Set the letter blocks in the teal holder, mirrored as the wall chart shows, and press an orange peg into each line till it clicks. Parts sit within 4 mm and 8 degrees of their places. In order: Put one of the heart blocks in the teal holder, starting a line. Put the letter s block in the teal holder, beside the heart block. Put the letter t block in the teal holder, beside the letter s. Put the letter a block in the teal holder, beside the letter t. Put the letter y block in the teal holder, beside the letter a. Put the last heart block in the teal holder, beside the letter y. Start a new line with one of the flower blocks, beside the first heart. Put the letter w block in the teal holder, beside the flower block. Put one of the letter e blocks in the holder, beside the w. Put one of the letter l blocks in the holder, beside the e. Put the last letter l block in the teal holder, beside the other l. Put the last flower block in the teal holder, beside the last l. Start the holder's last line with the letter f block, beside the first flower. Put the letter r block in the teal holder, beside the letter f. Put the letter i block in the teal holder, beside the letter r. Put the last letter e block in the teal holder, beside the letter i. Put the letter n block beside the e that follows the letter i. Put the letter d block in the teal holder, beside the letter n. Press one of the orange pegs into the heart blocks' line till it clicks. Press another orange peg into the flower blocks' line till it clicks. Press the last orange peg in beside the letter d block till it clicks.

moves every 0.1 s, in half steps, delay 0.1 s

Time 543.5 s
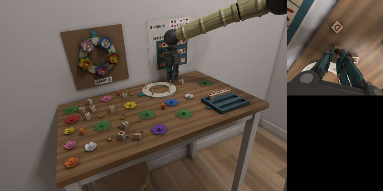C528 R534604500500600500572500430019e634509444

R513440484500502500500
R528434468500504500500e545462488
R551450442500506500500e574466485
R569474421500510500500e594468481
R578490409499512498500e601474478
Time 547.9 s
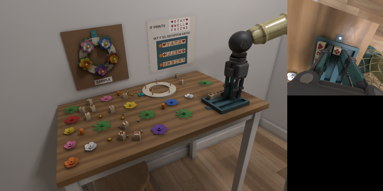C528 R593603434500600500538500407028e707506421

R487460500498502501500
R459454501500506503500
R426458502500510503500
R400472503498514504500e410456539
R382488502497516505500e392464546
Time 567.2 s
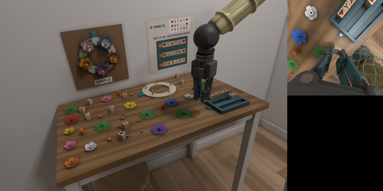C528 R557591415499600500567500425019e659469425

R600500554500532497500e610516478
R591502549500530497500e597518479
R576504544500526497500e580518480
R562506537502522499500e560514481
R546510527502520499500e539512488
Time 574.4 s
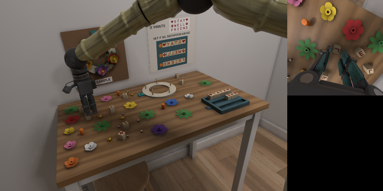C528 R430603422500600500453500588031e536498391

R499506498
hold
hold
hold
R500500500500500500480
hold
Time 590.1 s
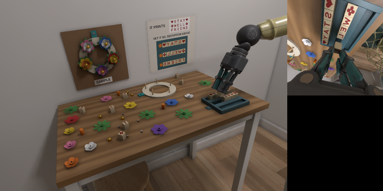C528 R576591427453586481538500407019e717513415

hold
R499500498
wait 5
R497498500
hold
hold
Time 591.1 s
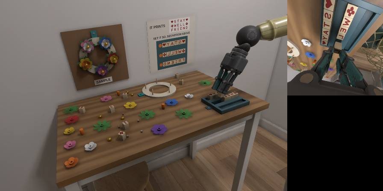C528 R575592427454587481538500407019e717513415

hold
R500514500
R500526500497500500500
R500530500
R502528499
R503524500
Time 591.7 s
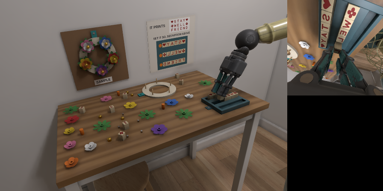C528 R575597427454586480538499407019e716514417

R504518502
R504512502
R502506499
R499502498
hold
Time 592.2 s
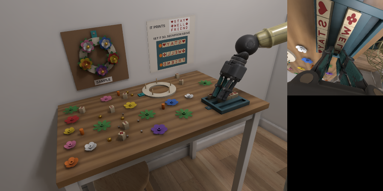C528 R576601427454586480538499407019e716515417

hold
R499502498500500500512
hold
hold
hold
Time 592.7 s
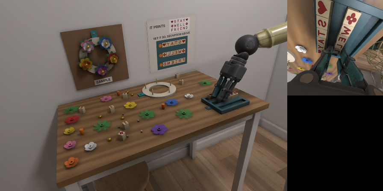C528 R576601427454586480538499407031e715515417

R500488500
R499468498503500500500
R482454491504498499500e491484502
R455452480503494495500e455458524
R426464468502490493500e417436544
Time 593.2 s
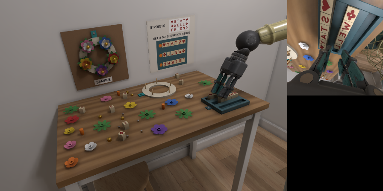C528 R572593425455587481540500408031e712510418

R403480459504488492500e382424555
R392492452505486491500e360424557
R391498451505484491500e349432551
R388500450505482491500e341438544
R391504451507482489500e340448533
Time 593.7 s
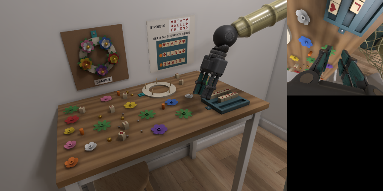C528 R547590414465592480550500414031e674491432

R389502452508482488500e339456523
R387502449509480489500e333462512
R384502449509478489500e332466502
R387502449511478488500e336474491
R387502449512478490500e338482482
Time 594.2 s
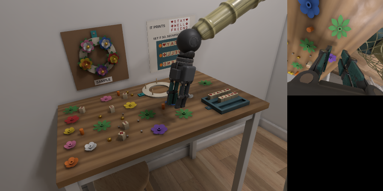C528 R517591401480596482566500425031e629481434

R387504449512478490500e346488475
R387502449511478491500e350494467
R387502449511478491500e359498459
R391504451512480493500e365504454
R402504454513482494500e382506453
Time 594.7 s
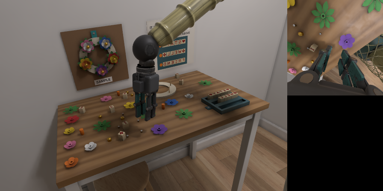C528 R486592387493599489580499440031e589480424

R415506461512484495500e399508454
R433512470509486495500e418512462
R451516479507488496500e437512469
R470518486509490498500e458508478
R486518493507492499500e474504485
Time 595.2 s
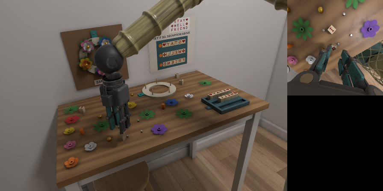C528 R467595378500600499588500452031e568483414

R496512498
R500508500500498500500
hold
hold
hold
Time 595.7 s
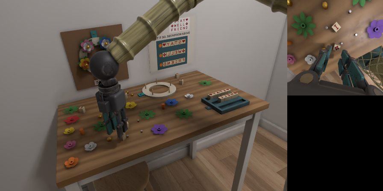C528 R466597377500600500589500454031e567484413

R500512500
R502526499500498500500
R502532499
R500528500
R500520500
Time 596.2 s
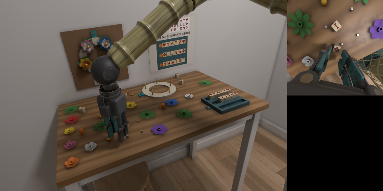C528 R467603377500600500589500455031e565486414

R500514500
hold
R500502500
hold
hold
R500500500500500500480
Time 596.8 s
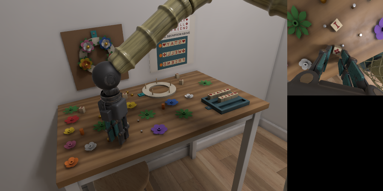C528 R467605377500600500589500455031e564487413

hold
hold
hold
R500488500e505498503
R500468500e513488503
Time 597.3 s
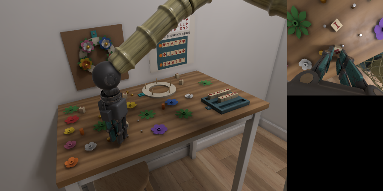C528 R467605377500600500589500455019e564487414

R510450502e524476504
R526438509500504500500e539464506
R549444521500508500500e561456514
R582462536500510500500e582460526
R603482545499514498500e598466533
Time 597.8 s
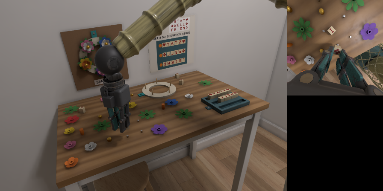C528 R474592381499600500588501452019e578477417

R609494549499516498500e599472531
R611500548500518497500e598476527
R609500547500520497500e600478523
R609500549499522498500e602480519
R609500549499522498500e607482515
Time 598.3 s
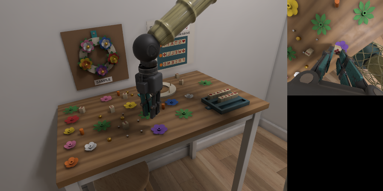C528 R504590394499600500578501438019e606471424

R609500549502522499500e607486512
R609500549502524499500e609490508
R609500549500524497500e610492504
R609502549500524497500e611496501
R611500551500524497500e615500497
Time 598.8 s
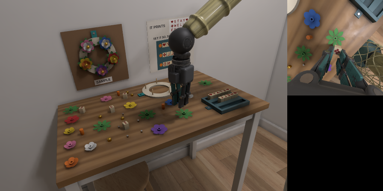C528 R533591407499600500563501423019e637468427

R609500549499522498500e617504493
R602502547502520499500e610508488
R591502544502520499500e598510486
R576502535500518497500e581512487
R561506530500516497500
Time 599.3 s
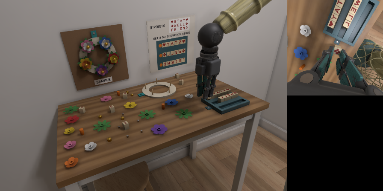C528 R560591420499600500547500412019e666471424

R545510522500514497500
R528512515502510499500
R515512508502506499500
R505508503
R500506500
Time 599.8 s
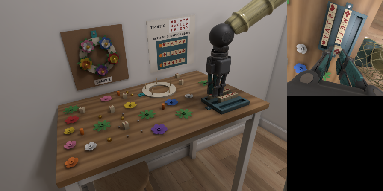C528 R570594424500600500538500408019e672473423

hold
hold
hold
R497512500
R497526500
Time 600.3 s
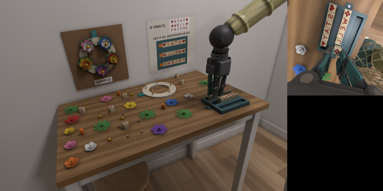C528 R569595424500600500538500408019e671473424

R497532500e486516514
R499530498e490516513
R503524500
R506518500
R503510500
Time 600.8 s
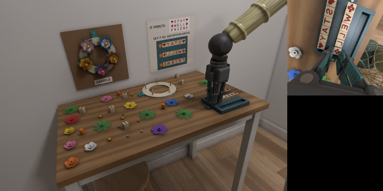C528 R570602424500600500538500408019e668476426

R500506500
R500504500
hold
hold
R500500500500500500512
hold
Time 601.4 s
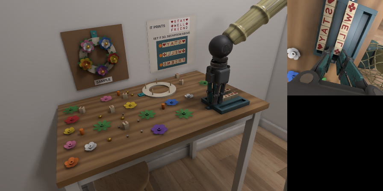C528 R570603424500600500538500408019e668476427

hold
hold
R499490498500502500500
R499472498
R486456502500510500500e501482489
